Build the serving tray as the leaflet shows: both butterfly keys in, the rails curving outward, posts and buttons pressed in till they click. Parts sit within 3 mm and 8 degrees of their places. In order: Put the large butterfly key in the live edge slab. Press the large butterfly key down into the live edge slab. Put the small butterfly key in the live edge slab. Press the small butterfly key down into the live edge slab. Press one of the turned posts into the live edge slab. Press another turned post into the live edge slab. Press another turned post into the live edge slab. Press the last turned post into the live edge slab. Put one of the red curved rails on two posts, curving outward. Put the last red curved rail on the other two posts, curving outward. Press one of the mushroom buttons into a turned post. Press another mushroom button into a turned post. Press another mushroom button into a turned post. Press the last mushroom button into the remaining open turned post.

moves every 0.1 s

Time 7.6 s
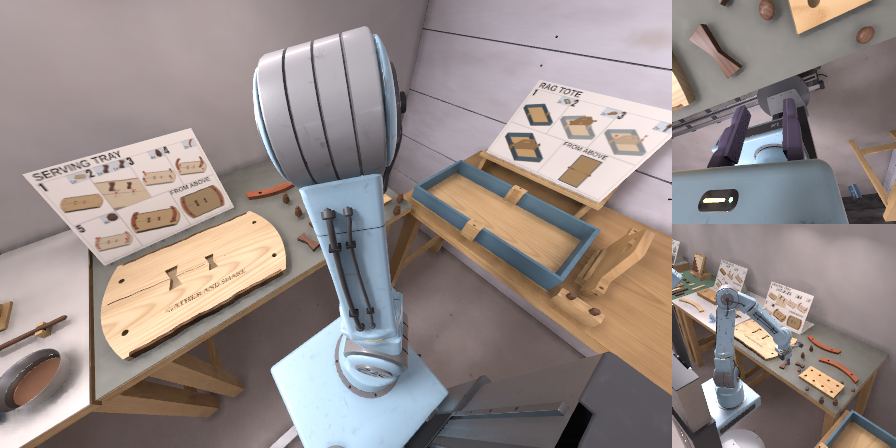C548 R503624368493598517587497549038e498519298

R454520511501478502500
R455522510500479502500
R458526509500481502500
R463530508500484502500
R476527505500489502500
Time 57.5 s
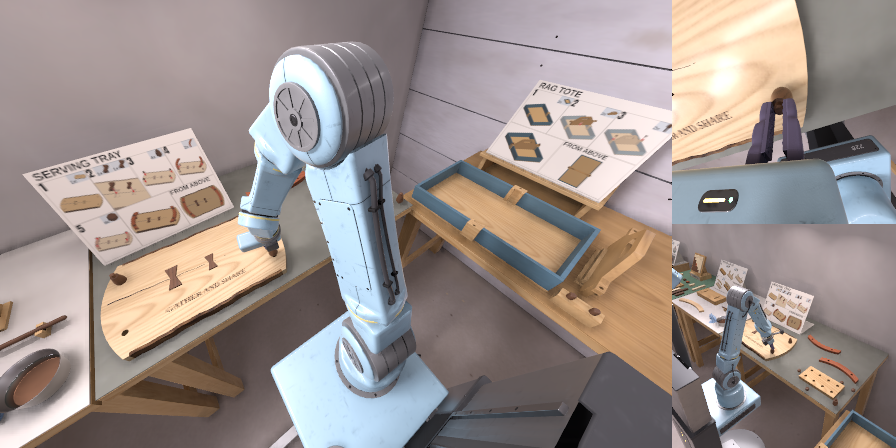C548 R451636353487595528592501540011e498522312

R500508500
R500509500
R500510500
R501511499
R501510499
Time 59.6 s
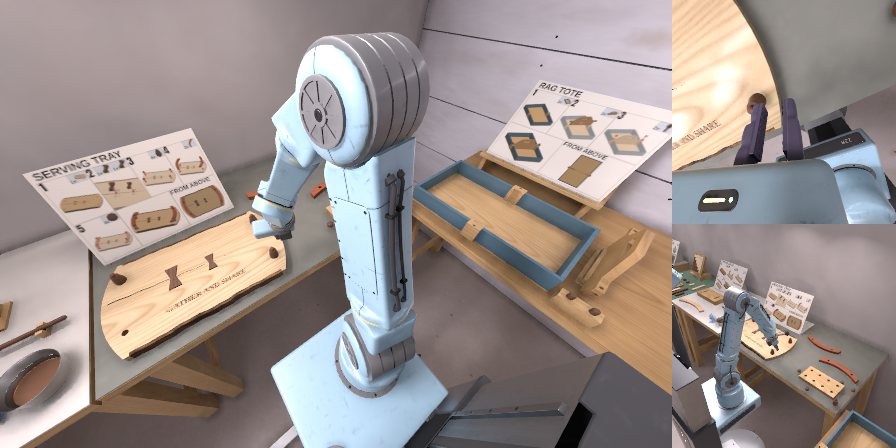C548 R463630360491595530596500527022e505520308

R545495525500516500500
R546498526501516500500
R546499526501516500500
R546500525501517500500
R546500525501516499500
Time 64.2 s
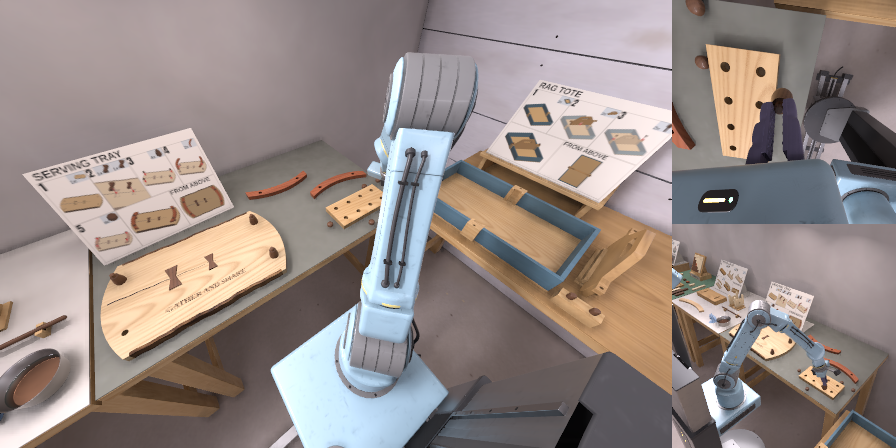C548 R545626406520593530583500444010e528528330

R454496470500491500500
R455498470500490500500
R455500470500490500500
R455500471499489501500
R455500471499488501500
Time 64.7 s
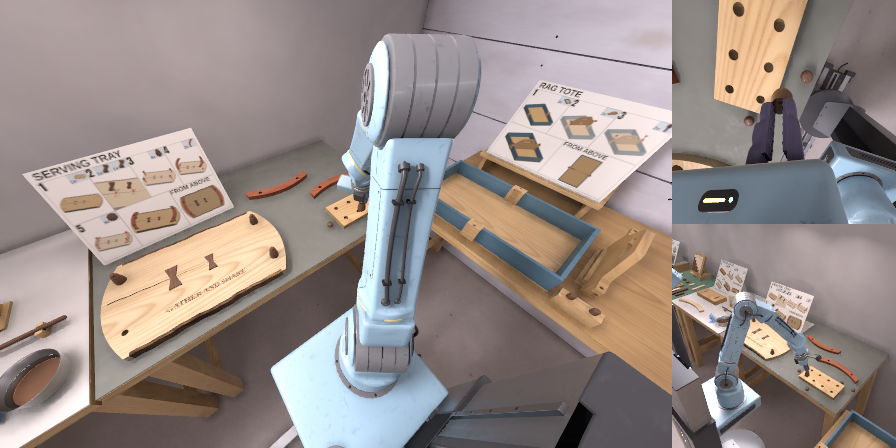C548 R520625389513593533593500462010e519521316

R456500471500488500500
R455500471500487500500
R454500470500486500500
R456500471500485500500
R454500470499484501500
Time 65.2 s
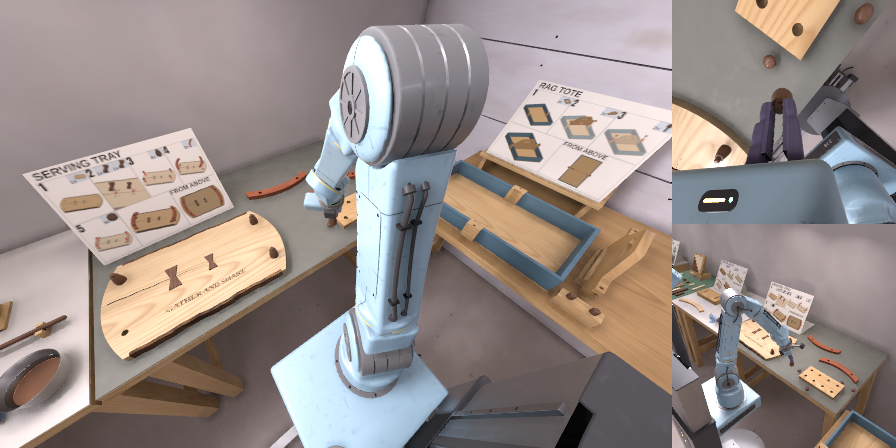C548 R495625373505593536599500488010e514518305

R454500470499484501500
R454500471500483500500
R454500471500482500500
R454500470500483501500
R453501470500483501500
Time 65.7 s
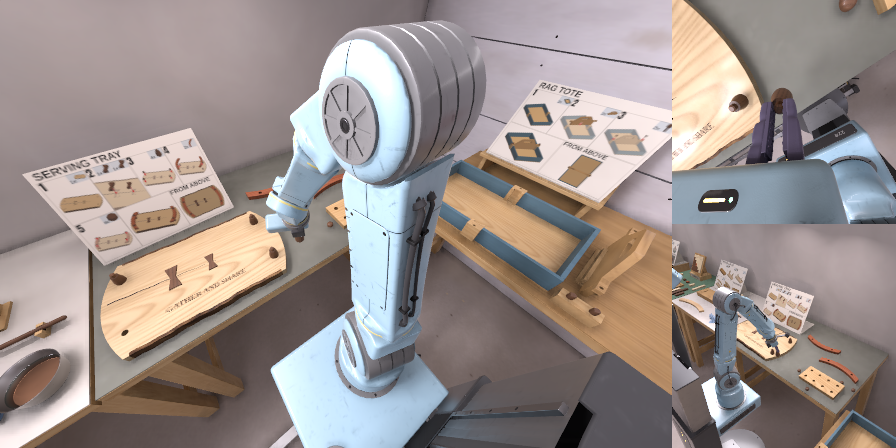C548 R472625358494593536599500517010e511517298

R454501470500482500500
R455500471499483500500
R454500470499483500500
R453500470500483500500
R455500470500484501500
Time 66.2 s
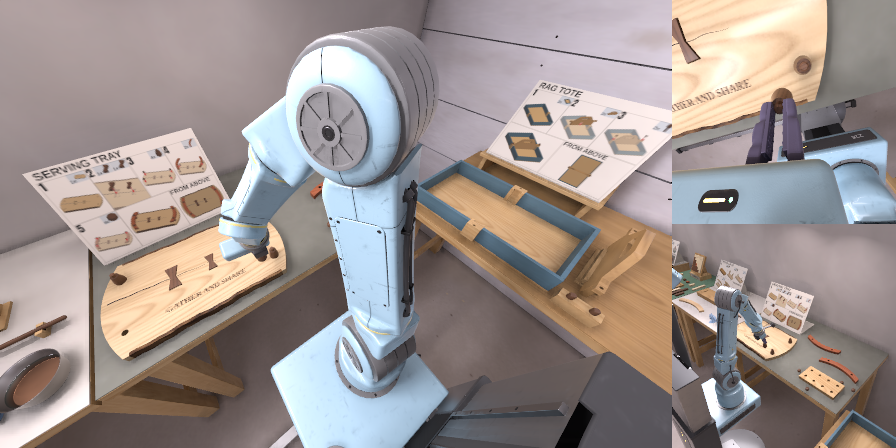C548 R447625341483593532588499548010e504518299

R454500470500485501500
R455501470500486500500
R454500470500486500500
R455500470499487500500
R456500470499488500500
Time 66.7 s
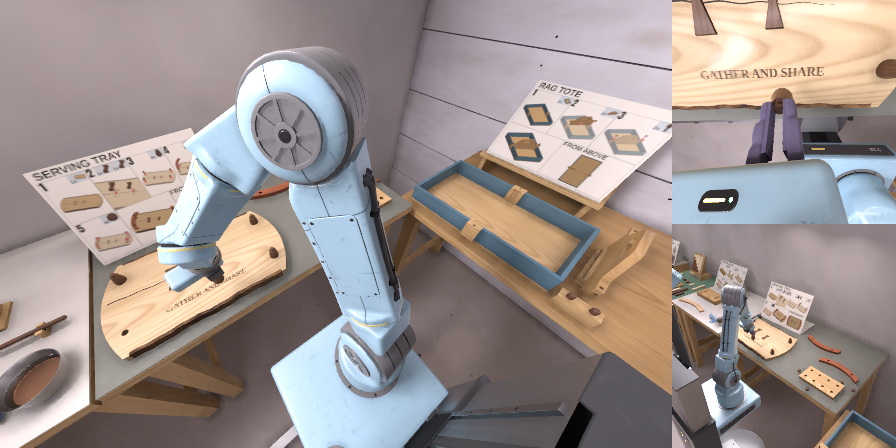C548 R419625323475594525570500571010e493522304

R455500470500489501500
R455500470500490501500
R454501469500490500500
R456501470500491500500
R455501470500491501500
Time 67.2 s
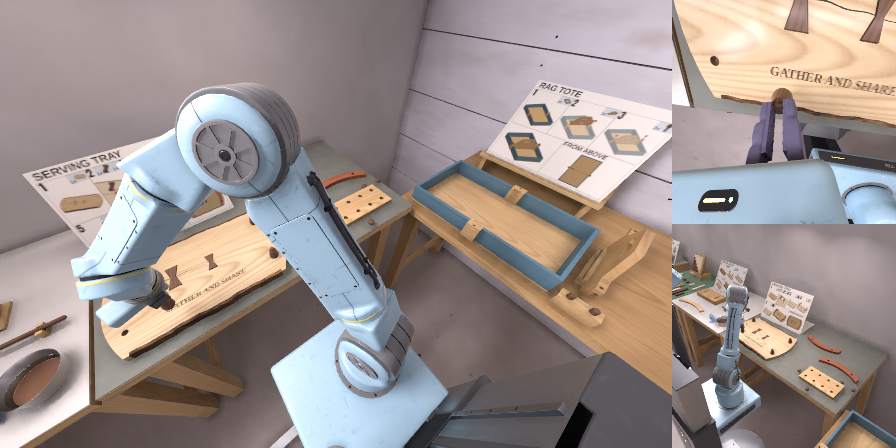C548 R394625306471593520556500583010e476529308

R455503470500492501500
R457507472500493500500
R462511474500493500500
R474514483
R487514491500498501500
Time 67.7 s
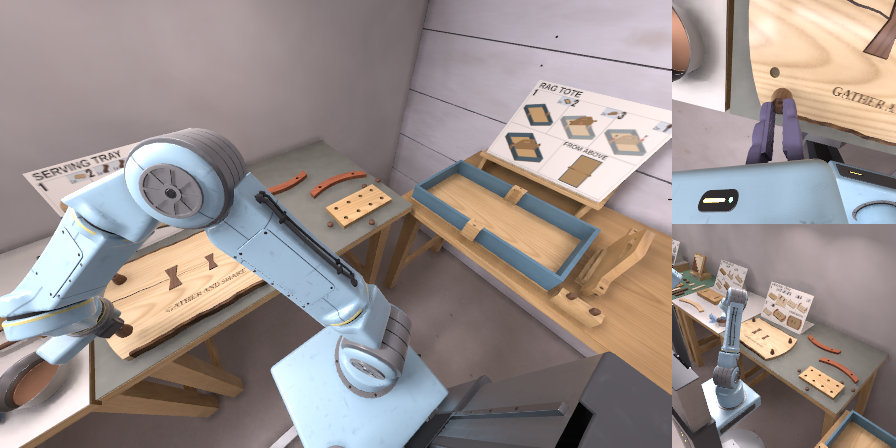C548 R375631293469593517547500588010e458539306

R495509496
hold
hold
hold
hold
R495501503
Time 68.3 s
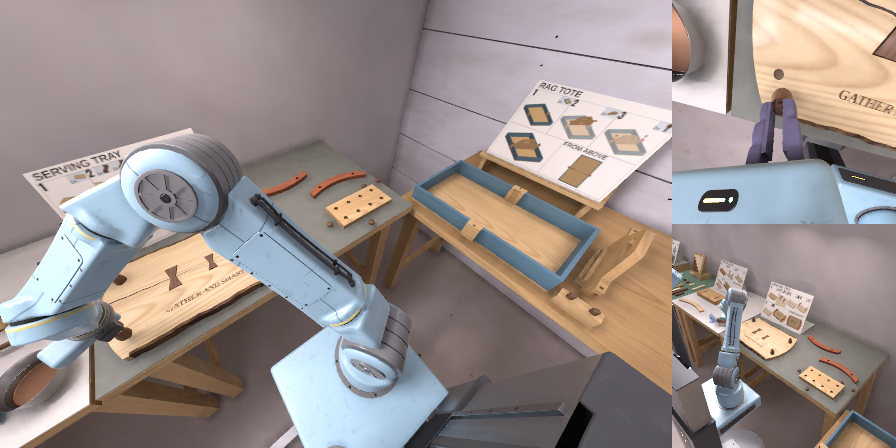C548 R374632293468593516546500589010e456541306

R489502505
R486504506501500499500
R487504505
R491505504500500500500
R496505503
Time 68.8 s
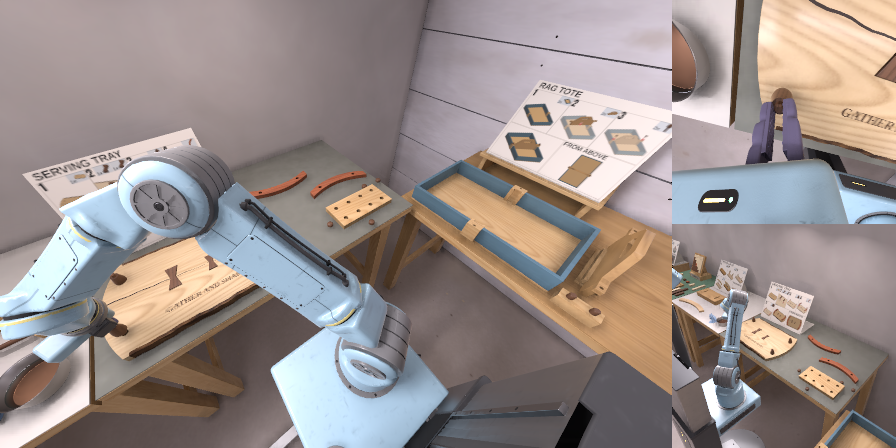C548 R368634295469593517546500589010e451545307

R498505501
R499506500
R500508500
R501511500
R501514500
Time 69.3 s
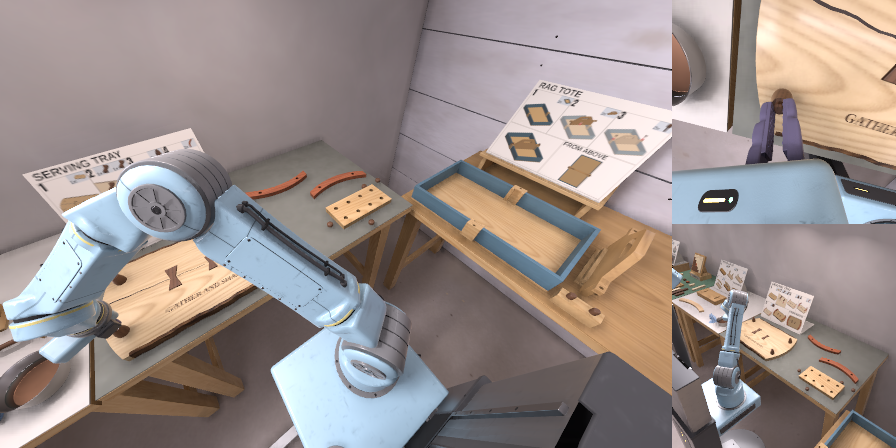C548 R367637296468593517546500589011e450547307

R501516500
R501515500
hold
R500511500
hold
R500510500
R500506500
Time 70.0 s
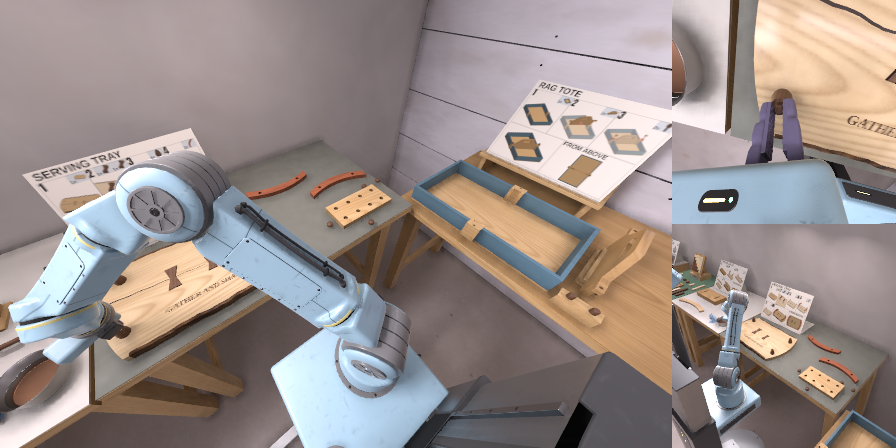C548 R367639295467593517546500589011e449547307

R500501500500500498514
R500500500500500499508
hold
hold
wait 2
R501497500
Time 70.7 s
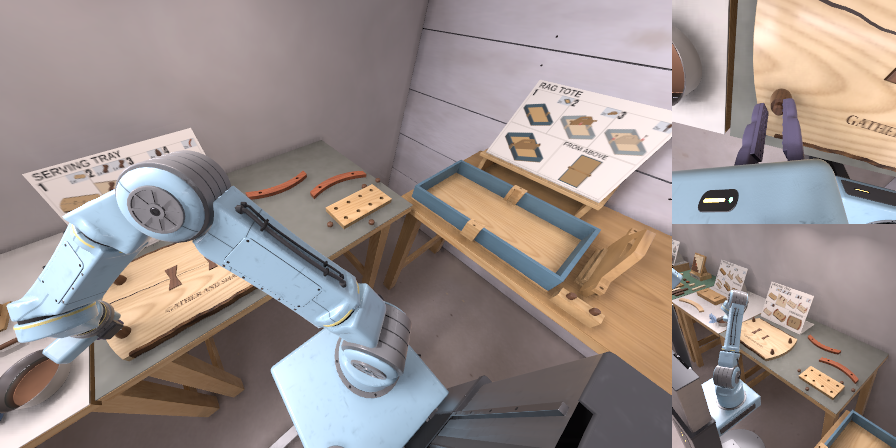C548 R368639296468593517546500589019e449547307

R502492502
R503485506500501500500
R505482511500504500505
R513483525500510500500
R521486538500516500500
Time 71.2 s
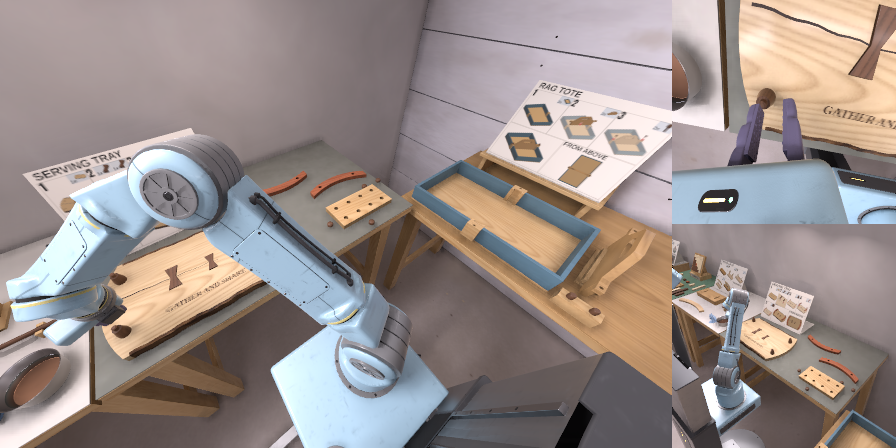C548 R373630304470593520555500583024e455543309

R524492545500519500500
R524496545500519500500
R524498545500519500500
R524499544500519500504
R523500542500519500500
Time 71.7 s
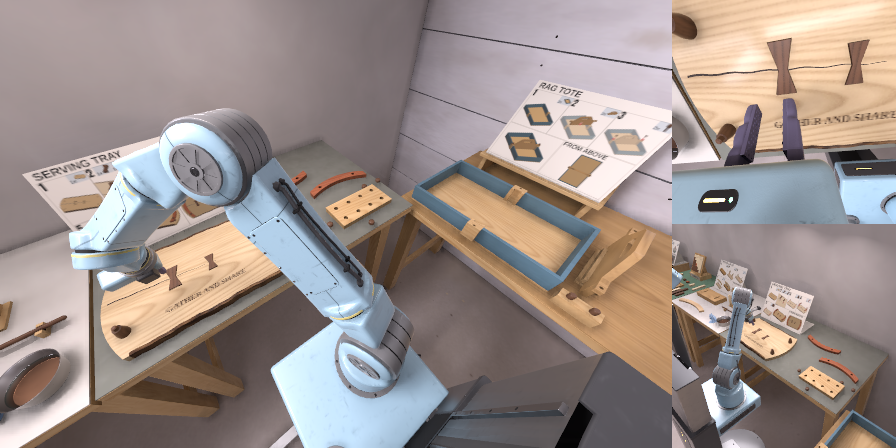C548 R386629329479593529581500558028e464537314

R524500544500519499504
R523500543500519499500
R523500543501519500500
R524500542501519500500
R524500541500519500504
